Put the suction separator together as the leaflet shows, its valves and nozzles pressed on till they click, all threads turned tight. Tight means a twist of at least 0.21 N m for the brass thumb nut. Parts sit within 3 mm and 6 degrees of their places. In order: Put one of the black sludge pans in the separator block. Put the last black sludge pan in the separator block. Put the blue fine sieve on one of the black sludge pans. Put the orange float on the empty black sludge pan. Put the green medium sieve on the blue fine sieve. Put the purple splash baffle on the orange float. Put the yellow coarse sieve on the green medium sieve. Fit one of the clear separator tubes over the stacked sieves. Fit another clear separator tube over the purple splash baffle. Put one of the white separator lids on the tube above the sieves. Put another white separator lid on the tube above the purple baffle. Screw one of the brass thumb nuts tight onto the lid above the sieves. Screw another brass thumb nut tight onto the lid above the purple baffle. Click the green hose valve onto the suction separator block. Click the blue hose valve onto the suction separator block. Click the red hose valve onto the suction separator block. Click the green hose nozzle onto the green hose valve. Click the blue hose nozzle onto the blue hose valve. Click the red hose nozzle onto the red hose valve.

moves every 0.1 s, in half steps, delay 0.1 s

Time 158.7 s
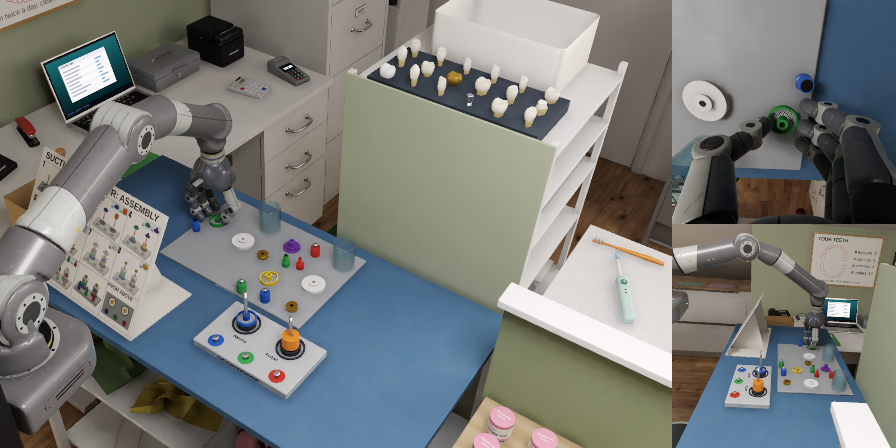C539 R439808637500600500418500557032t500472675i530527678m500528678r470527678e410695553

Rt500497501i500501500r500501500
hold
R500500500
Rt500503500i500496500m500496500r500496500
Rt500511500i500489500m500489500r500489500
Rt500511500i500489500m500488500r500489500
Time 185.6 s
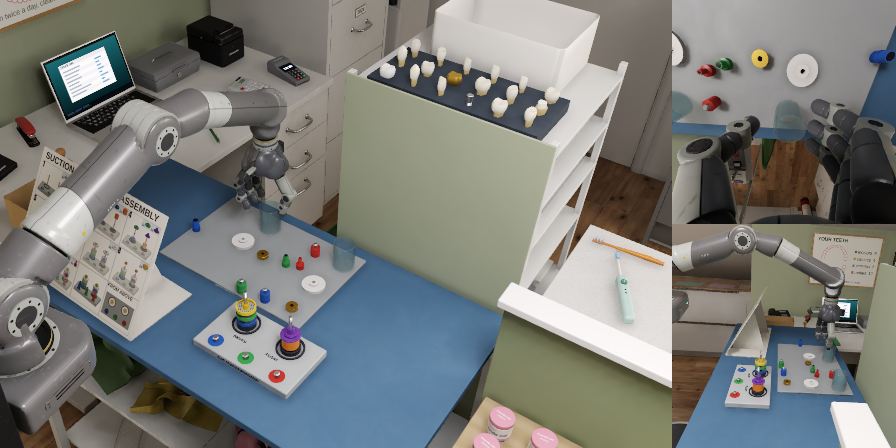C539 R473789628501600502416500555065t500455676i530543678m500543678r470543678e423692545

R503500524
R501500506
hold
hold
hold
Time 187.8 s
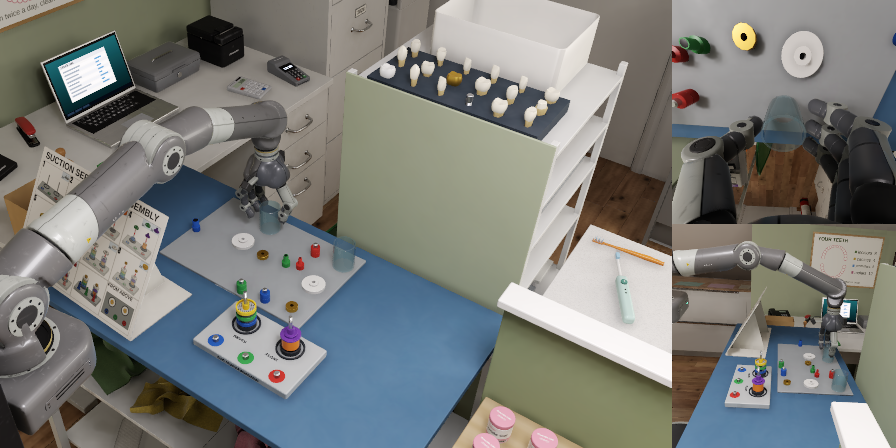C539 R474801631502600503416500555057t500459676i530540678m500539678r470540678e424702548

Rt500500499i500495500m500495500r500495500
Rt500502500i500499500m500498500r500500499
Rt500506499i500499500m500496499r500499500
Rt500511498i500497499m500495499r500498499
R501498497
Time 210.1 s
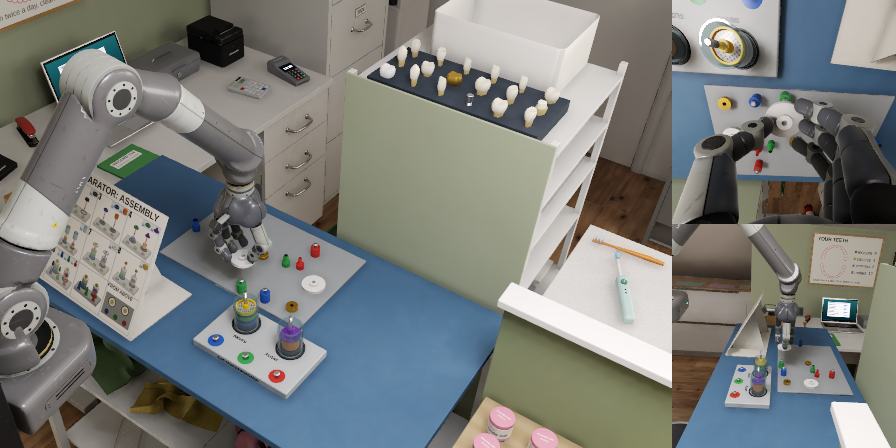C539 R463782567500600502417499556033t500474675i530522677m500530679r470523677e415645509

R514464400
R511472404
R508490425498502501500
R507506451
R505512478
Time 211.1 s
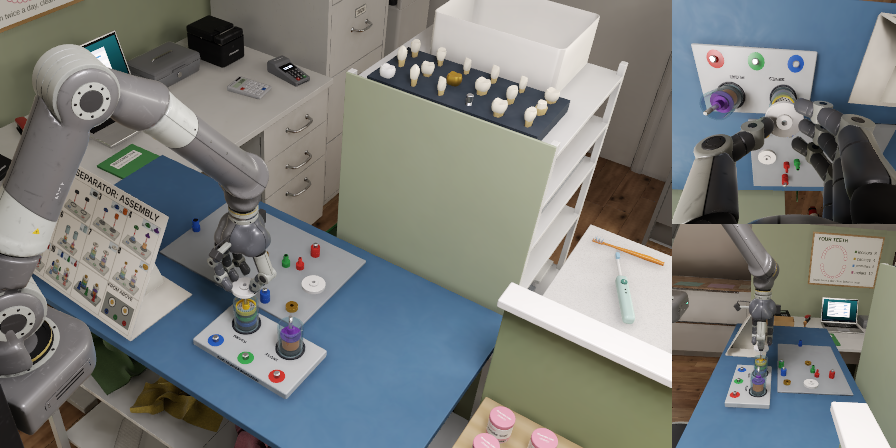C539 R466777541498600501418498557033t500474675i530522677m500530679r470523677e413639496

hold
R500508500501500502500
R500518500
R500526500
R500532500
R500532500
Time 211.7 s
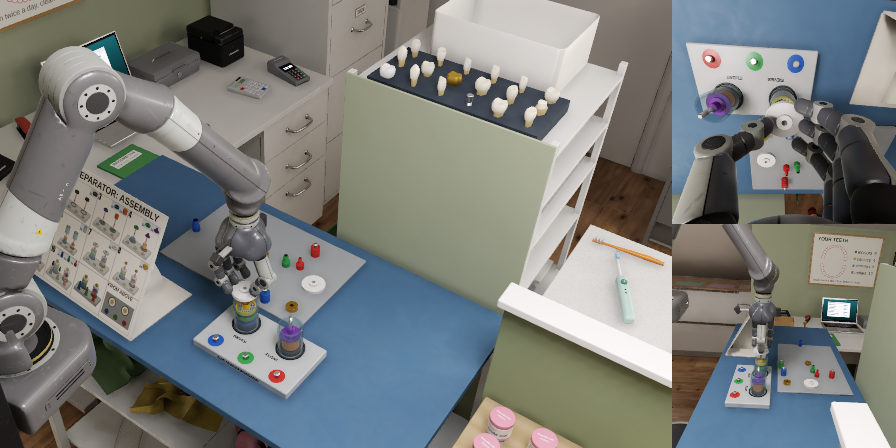C539 R466781541497600502418497557033t500474675i530522677m500530679r470523677e415640497

R500526500
R500514500
R500506500
hold
hold
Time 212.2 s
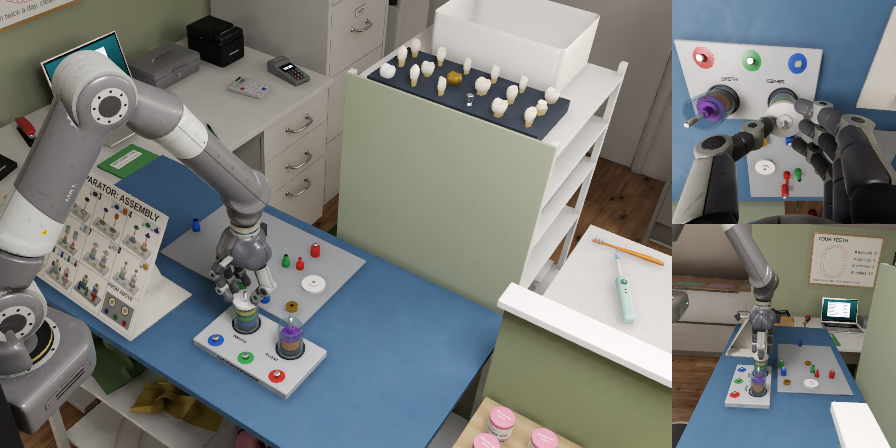C539 R466787542497600502418497557033t500474675i530522677m500530679r470523677e418643500

hold
Rt500504499i500501500m500493498
Rt500499500i500505501m500497499r500504501
Rt500492501i500510501m500502499r500509501
Rt500490501i500511501m500503499r500510501
Rm500504499
hold
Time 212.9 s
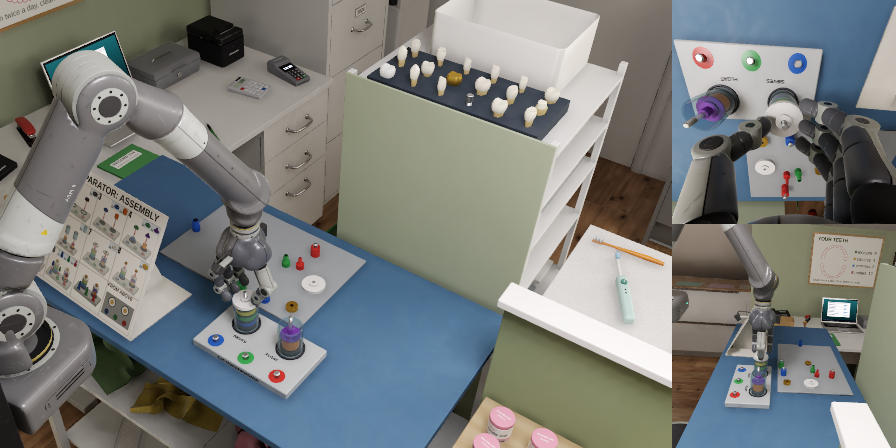C539 R466787542497600502418497557041t500468676i530531678m500532678r470531678e418643499

Rm500501500
hold
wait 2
R506492506
R519480519500504500500
R540482539500508500500e506514522
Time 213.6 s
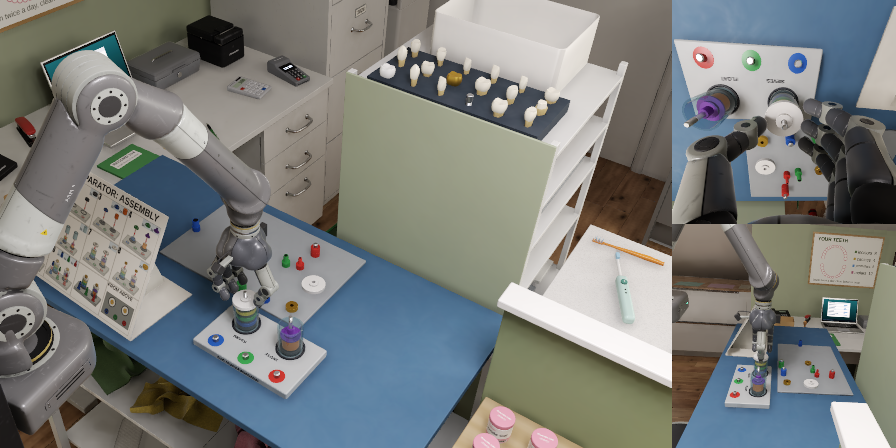C539 R467785542497600502418497557046t500465676i530533678m500534678r470533678e418643500

R559496558499510498500
R570508572499512498500
R574516574499514498500
R574520572499514498500
R573524573499514498500
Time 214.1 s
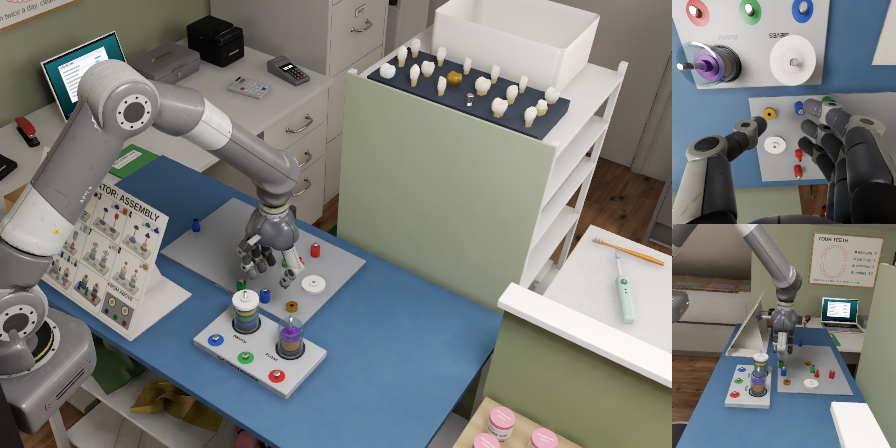C539 R485786560498600501425498566046t500465676i530534678m500534678r470533678e427656513

R570530572500514496500
R567536567500514496500
R554538554501510497500
R535538535501506497500
R519528516
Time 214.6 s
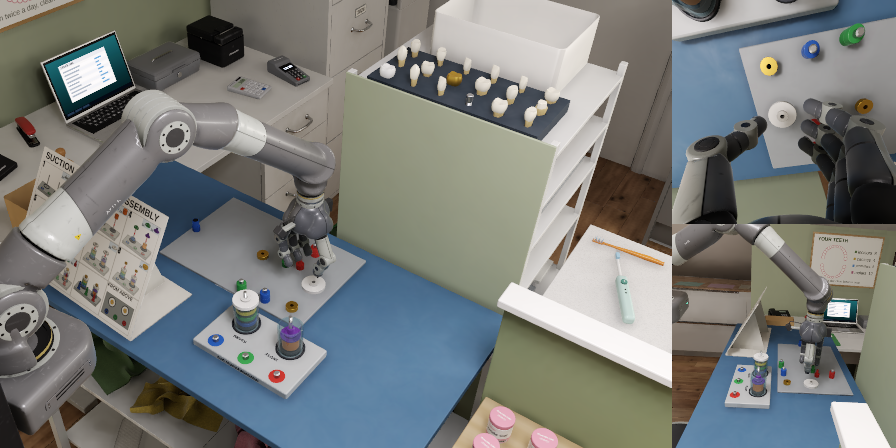C539 R502795577499600499433500574046t500465676i530534678m500534678r470533678e437676524

R506512506
R503502501
hold
hold
hold
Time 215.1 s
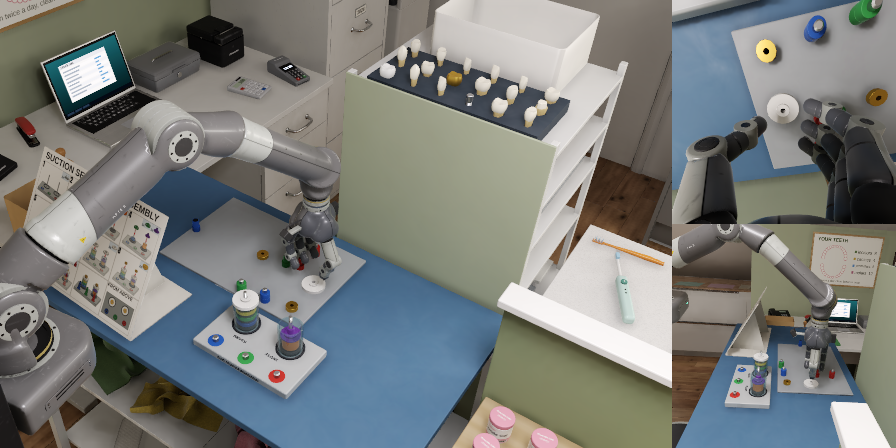C539 R503798578500600500434500575046t500465676i530534678m500534678r470533678e438677525

R500522500
R499544498
R499550498
R500540500
R500522500
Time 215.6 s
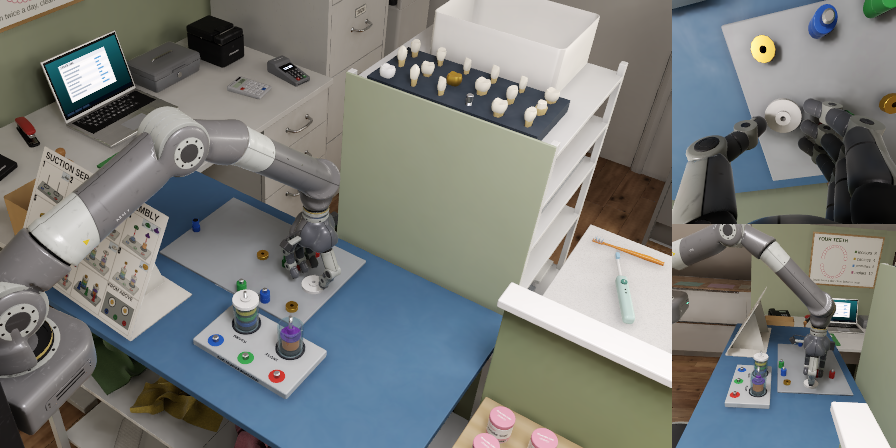C539 R503807578500600500433500575046t500464676i530534678m500534678r470533678e440682526

R500508500
hold
hold
Rt500508500i500491500m500492500r500492500
Rt500512500i500487500m500488500r500488500
Rt500512500m500488500r500488500
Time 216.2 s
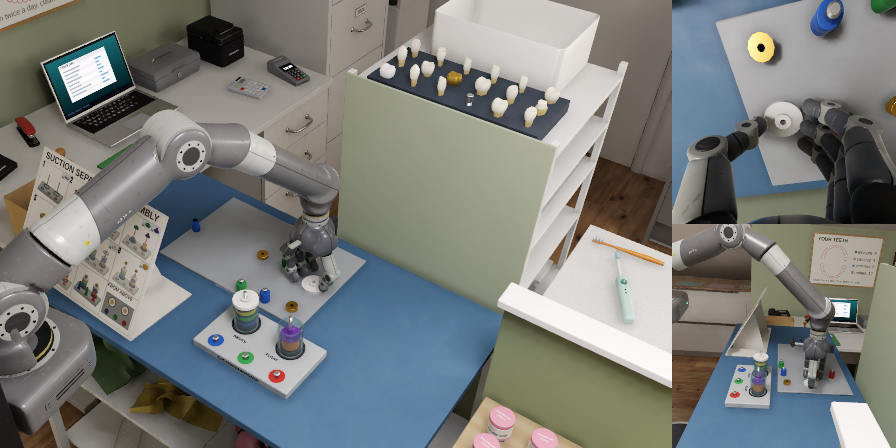C539 R503808578500600500434500575035t500470676i530527679m500528678r470527678e440683527

Rt500502499i500499499m500499499r500499499
Rt500505498i500499499m500498499r500499499
Rt500508497i500498499m500496498r500499499
Rm500495499r500497499
R500498500t500507498i500497499
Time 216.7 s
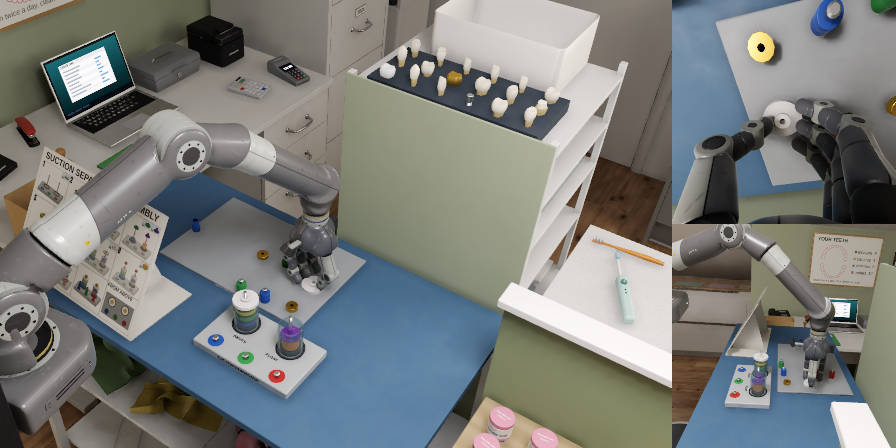C539 R503808578500600500434500575029t500475675i530521677m500527678r470522677e440683527

R500496500
R500496500
R496488490
R494472475501498502500
R491456454501494502500
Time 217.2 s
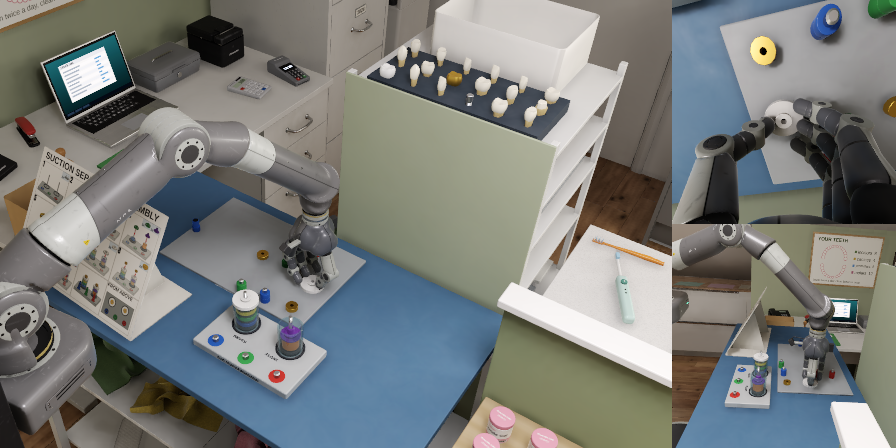C539 R503805576500600500433500574029t500475675i530520677m500528679r470521677e439679525

R487446433500492500500
R484442421500490500500
R482442417501488502500e476428446
R481442415499490503500
R480444414499490503500
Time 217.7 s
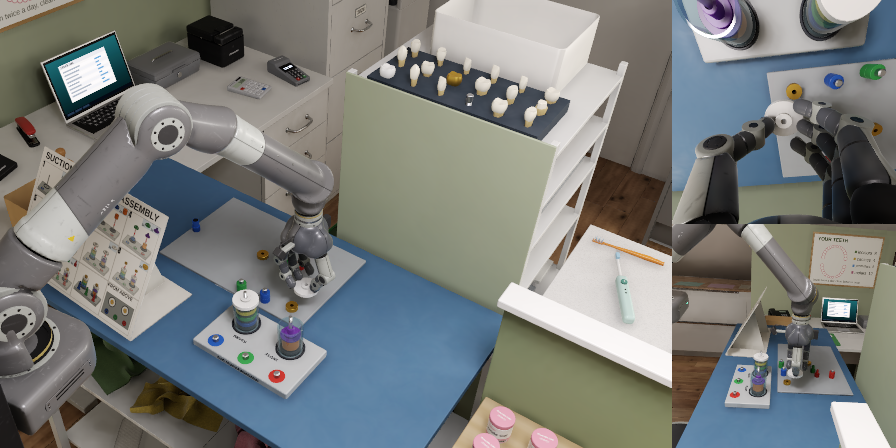C539 R499791557500600501427499568029t500475675i530520677m500528679r470521677e435663514

R482446413499488503500
R482446413499488503500
R483448414499490503500
R483452414499490503500
R484472425499490503500
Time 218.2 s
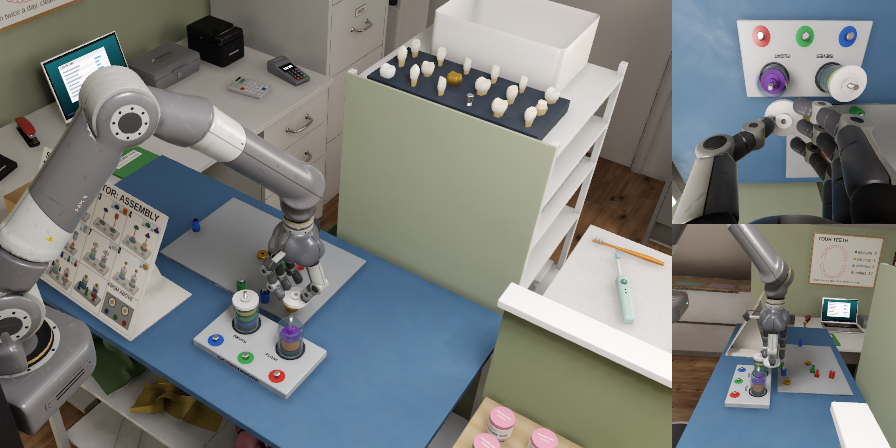C539 R493775531499600502420498560029t500475675i530520677m500528679r470521677e425645494

R489500448
R495518473498496501500
R499516491498498501500
R499508498
R500504500
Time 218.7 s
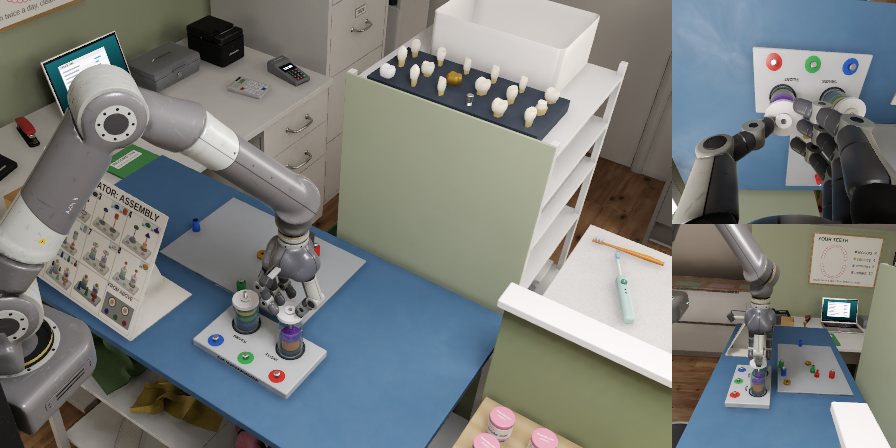C539 R492777524498600502418497557029t500475675i530520677m500528679r470521677e425644490

hold
hold
hold
hold
R501508502
R500516504497500499500
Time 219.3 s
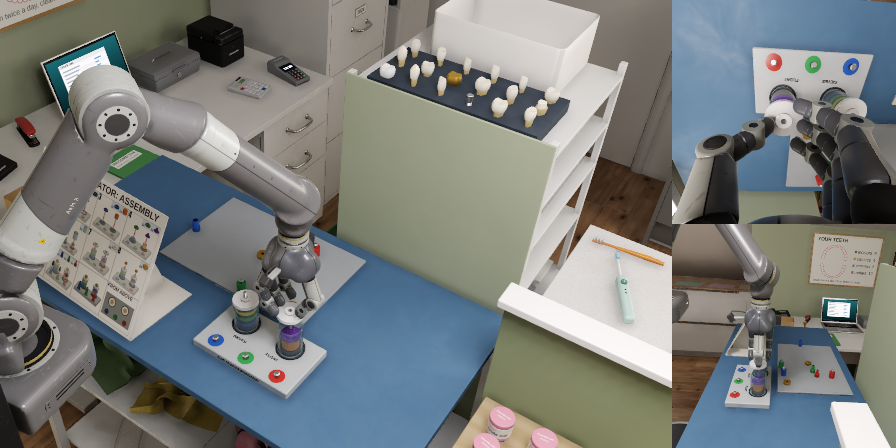C539 R492778524498600502418497557029t500475675i530520677m500528679r470521677e425644491

R500526504
R501532502
R500530500
R499526498
R500516500
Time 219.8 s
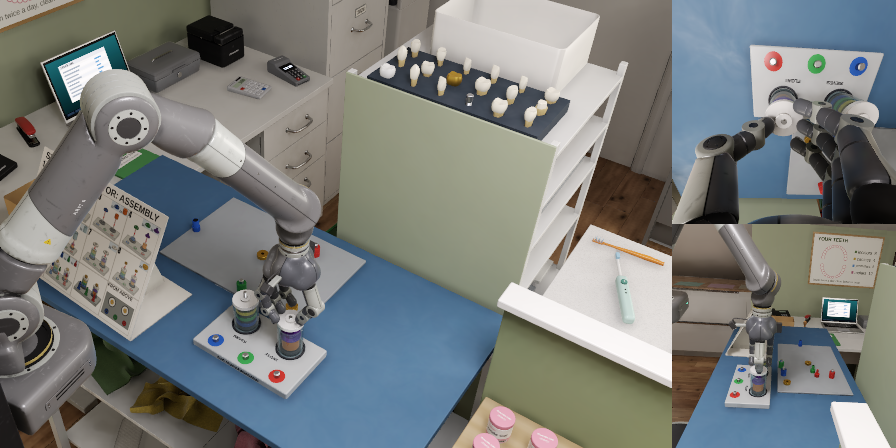C539 R492785524498600500418498557029t500475675i530520677m500528679r470521677e429648493

R500506500
hold
hold
Rt500504498i500501500m500495498r500501500
Rt500498500i500506501m500499499r500505501
Rt500492500i500511501m500503499r500510501
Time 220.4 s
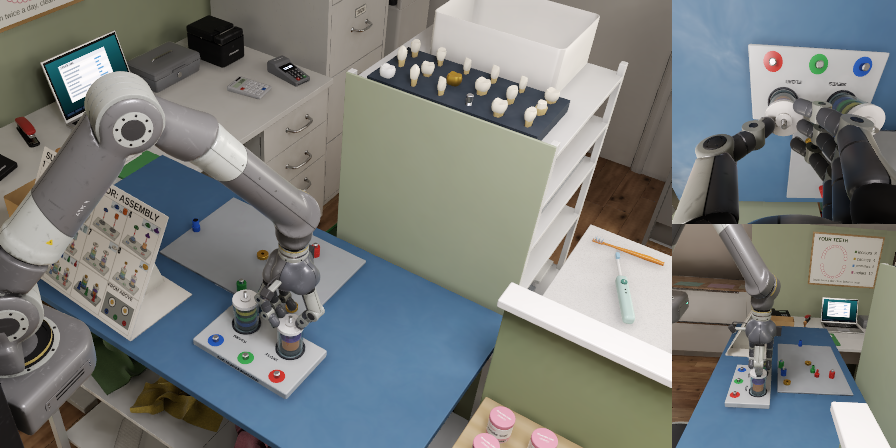C539 R492787524498600500418498557029t500476675i530520677m500528679r470521677e430648494

Rt500489501i500512501m500505500r500511501
Rr500508501
hold
hold
Rt500499500
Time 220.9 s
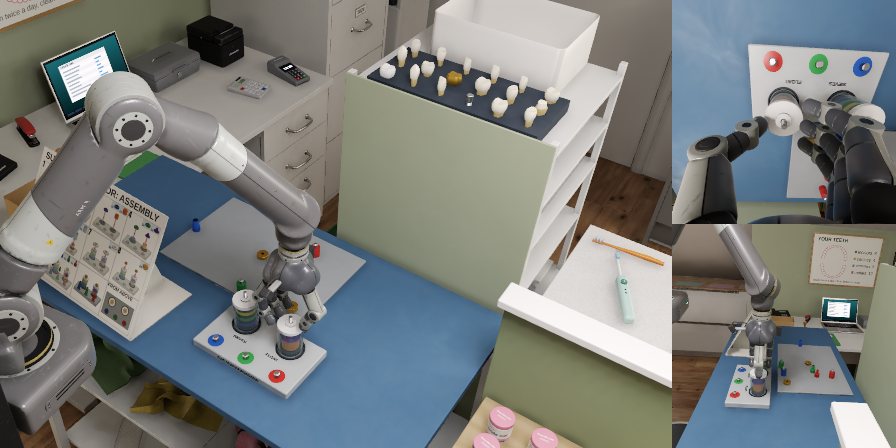C539 R492787524498600501418498557044t500465676i530533678m500532678r470533678e430648494

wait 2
R499488506
R496468512
R490464534
R481476565500502500500
R476496587500504500500
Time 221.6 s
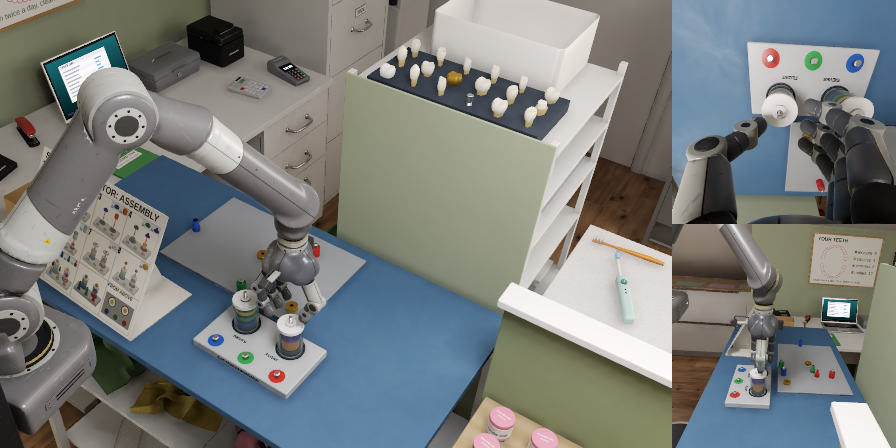C539 R490781530499600501418498557044t500465676i530533678m500533678r470533678e426646496

R474512596500504500500
R475522593500504500500
R475524593499504498500
R475526593499504498500
R473526594502504499500e493530558
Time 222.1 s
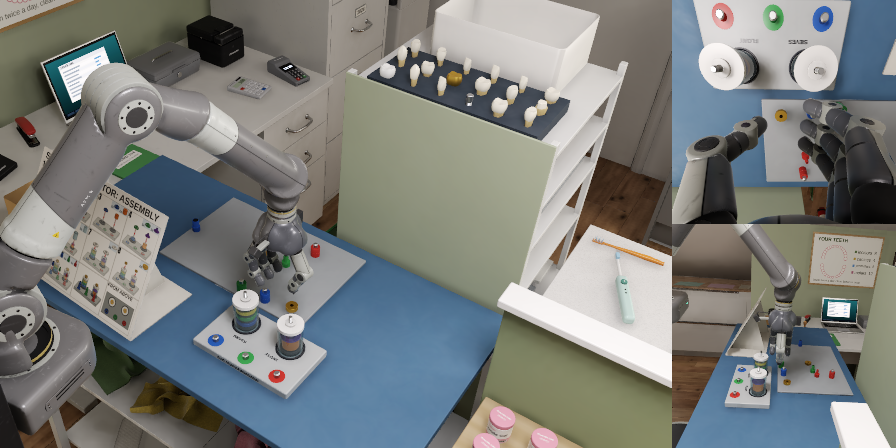C539 R483785555499600500420499560044t500465676i530533678m500533678r470533678e426653510

R474524591502504499500
R474524591
R475526593502502499500
R475526593502504499500
R476524590
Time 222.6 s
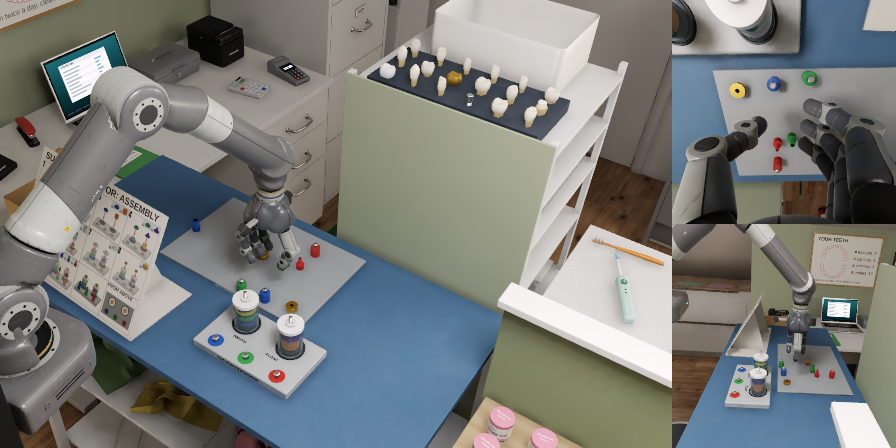C539 R477791579499600500422499563044t500465676i530533678m500533678r470533678e424661522

R476524590501502497500
R479520576501504497500
R485514556
R491508531
R497504514
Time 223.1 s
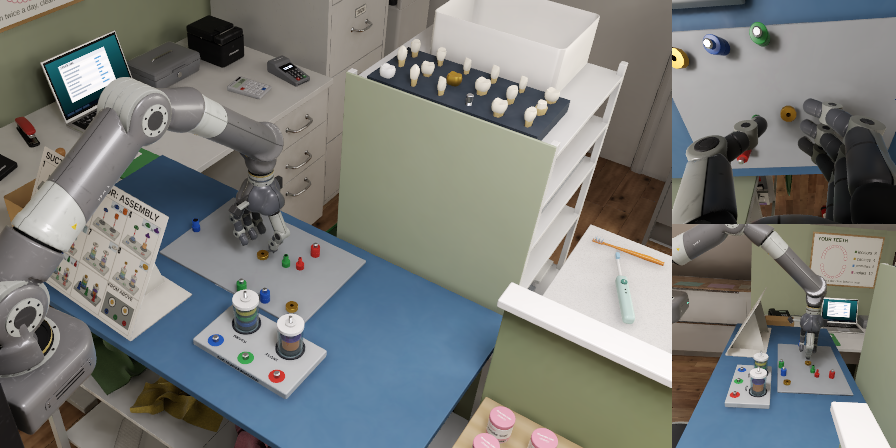C539 R471797600500600499424501565044t500465676i530533678m500533678r470533678e422672535

hold
hold
hold
hold
R500514500t500502500i500497500m500498500r500498500
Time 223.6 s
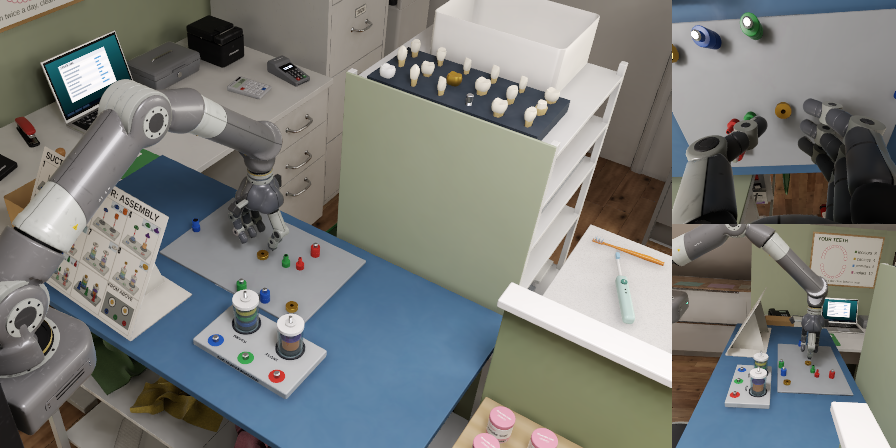C539 R471798602500600500424500565044t500465676i530533678m500533678r470533678e422673536

R500530500t500503500i500499500
R500542500t500502500i500498500
R500546500t500503500i500499500m500498500r500498500
R499540498t500501500m500499500r500499500
R500526500
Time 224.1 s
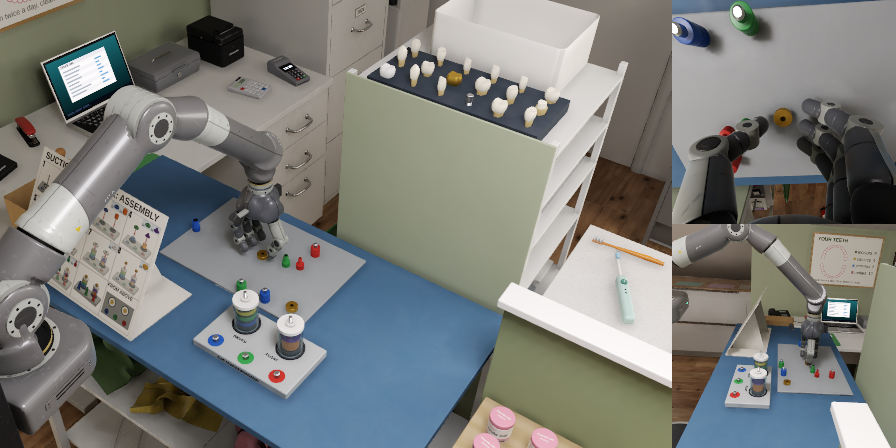C539 R471806602500600500424500565040t500467676i530531678m500531678r470531678e424678538

R500512500t500499500
R500504500m500501500
hold
hold
Rt500508500i500492500m500491500r500492500
Rt500501500i500499500m500499500r500499500
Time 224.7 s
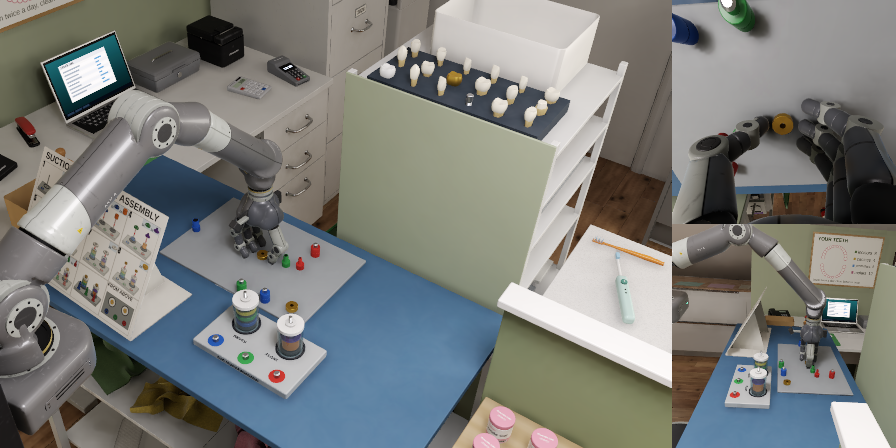C539 R471810602500600500424500565040t500467676i530531678m500530678r470530678e424680539

Rt500504499i500498499m500497499r500498499
Rt500507498i500497499m500496499r500496499
Rt500509498i500495499
hold
Rm500497499r500498500
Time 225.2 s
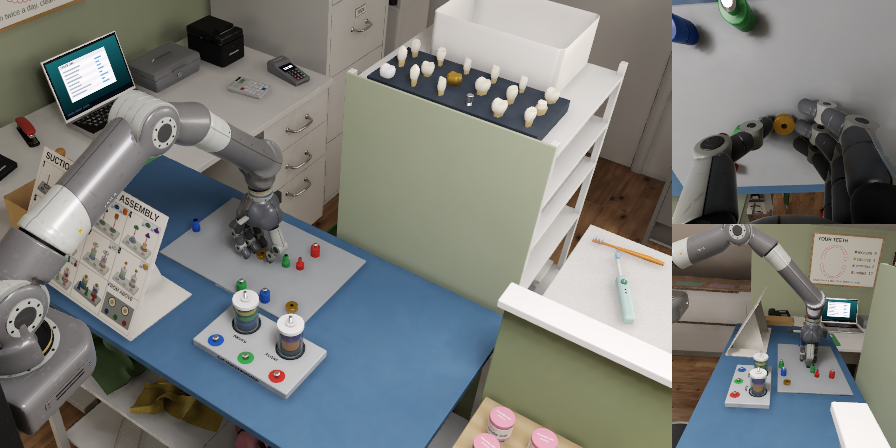C539 R471810602500600500424500565026t500475674i530524677m500525678r470523677e424680539

Ri500498500m500495499r500498500
R498490489m500494499r500498500
R497472472501498502500
R497454450t500504499i500499500
R497444427501496502500i500499500m500494498r500499500
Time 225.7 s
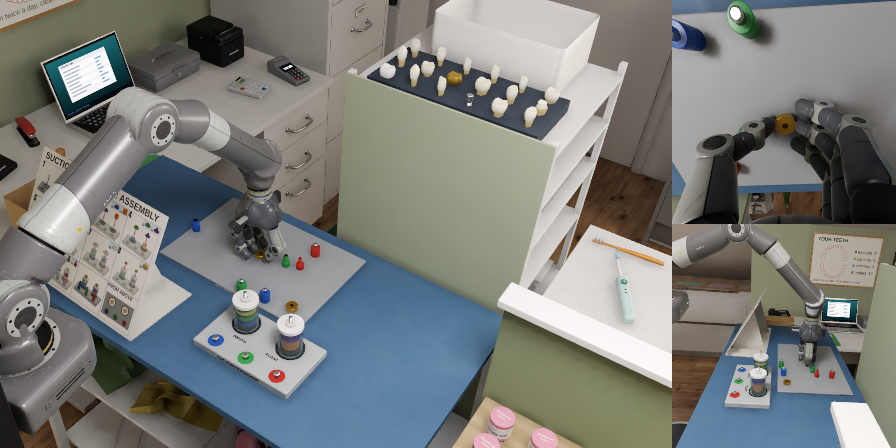C539 R470806598500600501424500564026t500476674i530522677m500525678r470521677e424673534

R495442412500496504500
R493442408500496504500i500499500m500493498
R493444408500496504500r500499500
R492446406499496503500
R494446405499496503500e476442435
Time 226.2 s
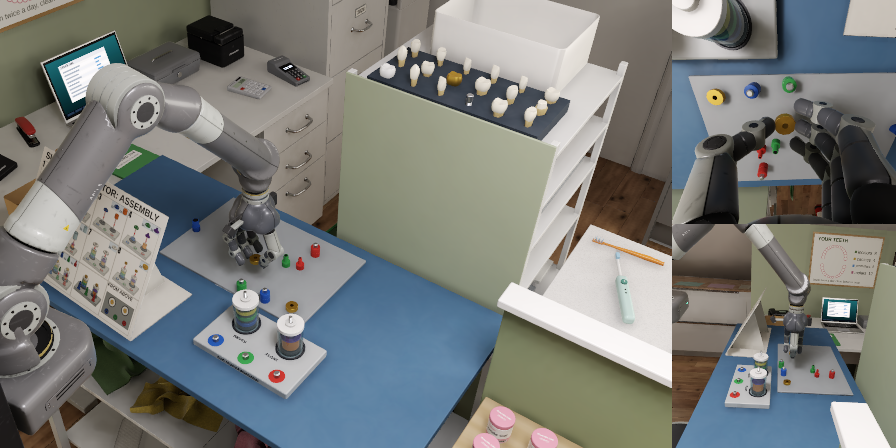C539 R469792576498600502421497562025t500476674i530521677m500525678r470520677e422657519

R494448405500494504500e475446433
R493452404500494504500
R494456403500496504500
R495470416500496504500
R496494439
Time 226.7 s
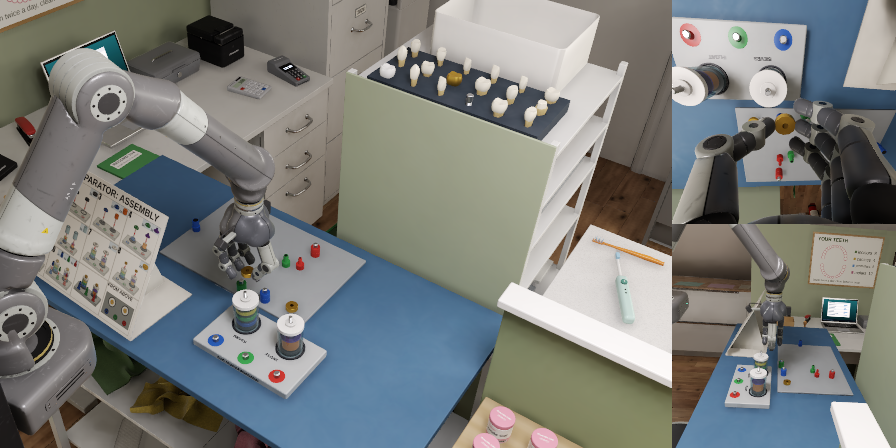C539 R467778548496600504419494558025t500476674i530521677m500525678r470519677e414640497

R498508466
R500512488
R501508497
R500504500
hold
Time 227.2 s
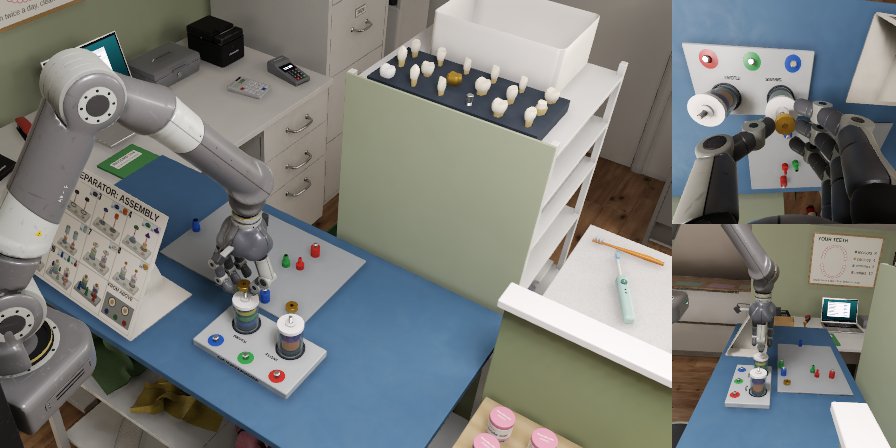C539 R466779541495600504418493557025t500476674i530521677m500525678r470519677e415640496

R500500500
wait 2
R502506499501500502500
R502514499502500503500
R502516499500500500500m500493498
R500512500498500497500
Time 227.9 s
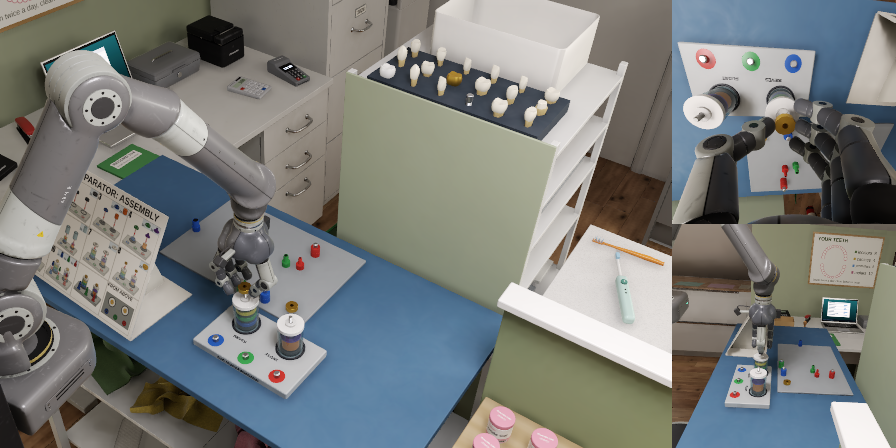C539 R467782541494600504418492557025t500476674i530521677m500525678r470519677e417641496

R496508500497500495500
R497508502496500493500
R497508502496498493500
R498506501496506493500
R498504501497546495500
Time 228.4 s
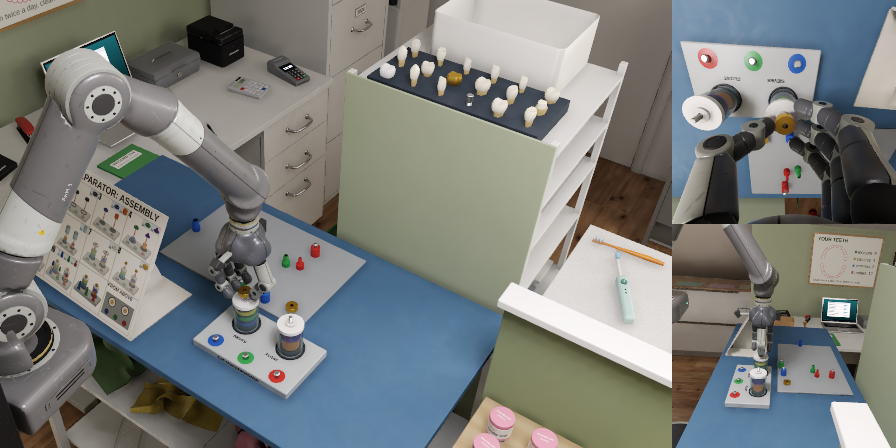C539 R466784541499600501418498557025t500476675i530521677m500524678r470519677e416641499

R497502499499586498500t500505499
R498500501500604500500
R498500501500608500500
R500500500500608500500i500499500
R498500501500608500500t500506499
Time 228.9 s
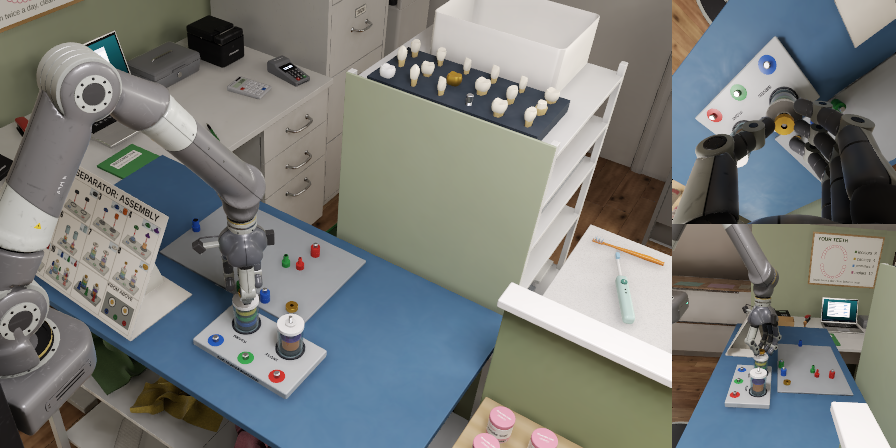C539 R466784541500600500499500600024t500476675i530521677m500523678r470519677e410642506

R498500501500606500500e476506534
R498500501500606500500r500499500
R499502503500608500500i500499500m500494499
R501502502500608500500t500506498
R501500502500606500500r500499500
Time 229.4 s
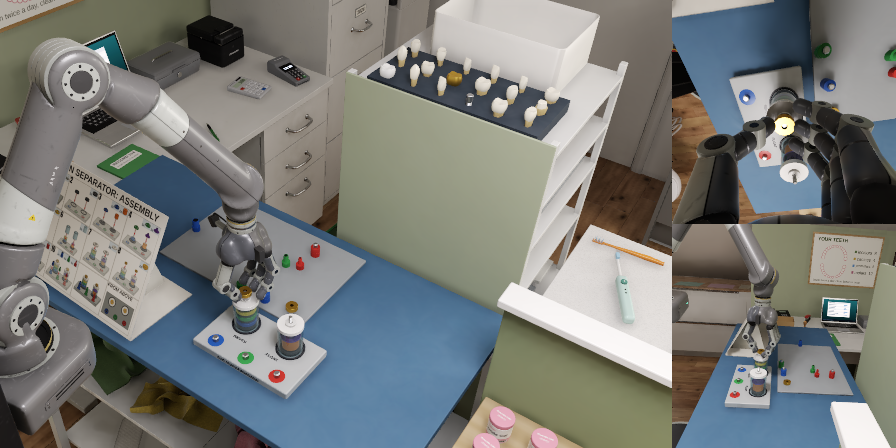C539 R466784541500600500585500552024t500476675i530519677m500523678r470519677e404643514

R501500502500606500500
R501502502500606500500
R503502501500606500500m500493498
R503502501500608500500e469520540
R503502501500608500500
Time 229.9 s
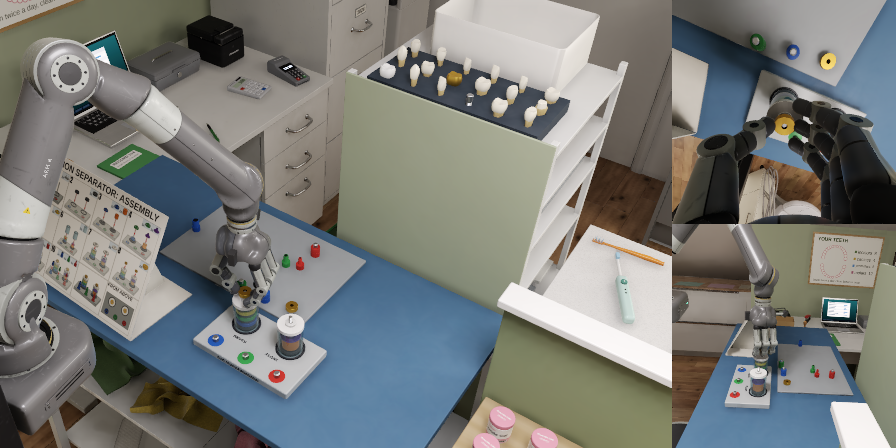C539 R466784541500600500589500454023t500476675i530519677m500523678r470518677e397647523

R500502500500606500500
R502502499500606500500
R502502499500608500500
R502502499499608498500
R502502499500606500500
